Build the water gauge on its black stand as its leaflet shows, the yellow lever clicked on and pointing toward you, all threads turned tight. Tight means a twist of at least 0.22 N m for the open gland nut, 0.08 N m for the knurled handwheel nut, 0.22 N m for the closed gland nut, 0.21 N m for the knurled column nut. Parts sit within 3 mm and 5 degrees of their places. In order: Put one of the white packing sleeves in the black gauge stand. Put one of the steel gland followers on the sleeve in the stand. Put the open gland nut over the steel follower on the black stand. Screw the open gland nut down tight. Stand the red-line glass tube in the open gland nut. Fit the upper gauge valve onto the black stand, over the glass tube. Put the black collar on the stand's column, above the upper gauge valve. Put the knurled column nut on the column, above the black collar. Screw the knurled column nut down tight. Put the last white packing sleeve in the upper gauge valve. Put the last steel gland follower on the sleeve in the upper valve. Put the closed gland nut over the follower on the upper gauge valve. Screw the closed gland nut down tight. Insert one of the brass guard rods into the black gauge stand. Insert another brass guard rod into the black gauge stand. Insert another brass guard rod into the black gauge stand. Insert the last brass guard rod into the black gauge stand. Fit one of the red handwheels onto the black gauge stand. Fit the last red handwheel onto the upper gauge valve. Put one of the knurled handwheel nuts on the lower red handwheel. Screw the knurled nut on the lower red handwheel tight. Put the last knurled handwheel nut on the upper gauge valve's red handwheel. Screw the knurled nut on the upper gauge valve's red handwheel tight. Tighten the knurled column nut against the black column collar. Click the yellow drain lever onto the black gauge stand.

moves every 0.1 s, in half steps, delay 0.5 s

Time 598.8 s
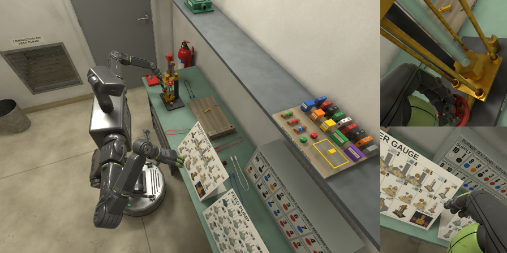C553 R485731361500600500598500520096t515488623i521606624m504606625r487607622l472604602e431716294 L459804576501600500402501521007t516467624i526444625m505446624r490457556l478458551e376720555

L497496492500502500500t512479493i497513496m499508496
Li498511496
L491498498t511491498i498509497
Lt511490497i498510496m500512494
hold
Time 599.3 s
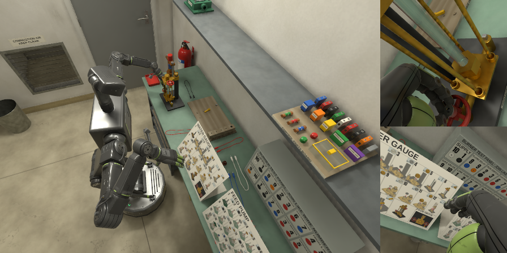C553 R486731361500600499598500520096t515488623i521606624m504606625r487607622l472604602e431717293 L461804576501600500404501528000t504456619i523446624m506449623r490457556l478458551e378722556

L495500496t510490496i497511495m499514492
L498500493t510489496i497512495m497515492
L497494495
L494488498
L492480501
